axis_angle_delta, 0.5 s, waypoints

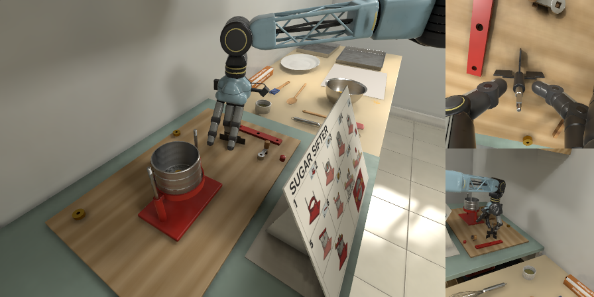R 713 -318 83, 0 0 -100, -18 98 0, 36, tips 0 -31 176, 30 115 165, 0 28 178, -30 125 157. Camera 432 248 510, 38 -67 -64, -87 -50 1

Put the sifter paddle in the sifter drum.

position: 0.0 0.0 0.0; rotation: -0.70 -0.01 -0.71 0.6; gripper: 2.6; thumb: 0.0 0.5 0.0; index: 0.0 1.0 -0.8; middle: 0.0 -0.5 0.0; ring: 0.0 0.0 0.0
